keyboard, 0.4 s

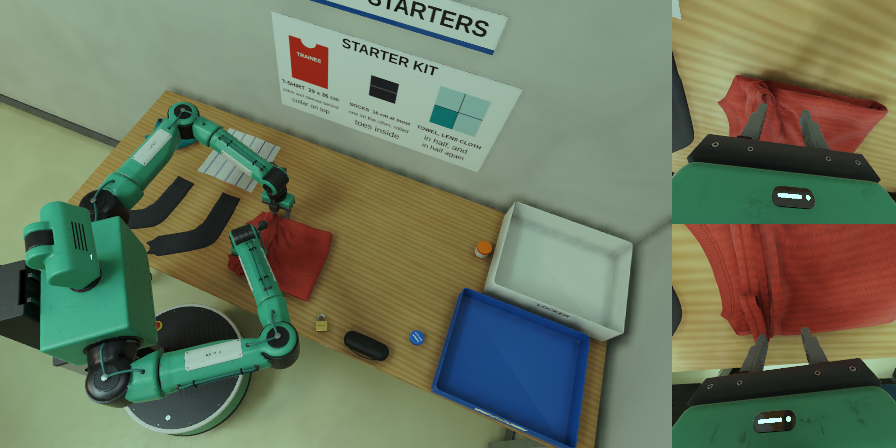R -254 1387 599, -1 100 2, 94 2 -33, 50. L -172 1391 808, 0 100 -1, 94 0 -34, 50. Base. Camera 2303, 2 88 48, 100 -3 0

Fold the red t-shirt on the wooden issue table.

R> d69 f3 s28 x6 L> d66 f2 s23 x7
